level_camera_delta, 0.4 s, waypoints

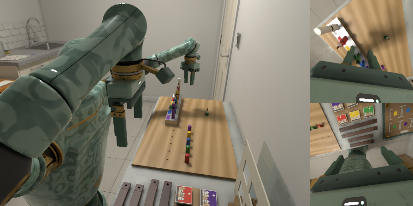R -57 249 397, 0 100 0, -20 0 -98, 110. L 199 406 1129, 1 100 -1, 57 -1 -82, 38. Base. Camera 590, 0 43 90, 100 1 0

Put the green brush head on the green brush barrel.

L520509482500448500500 B500500500
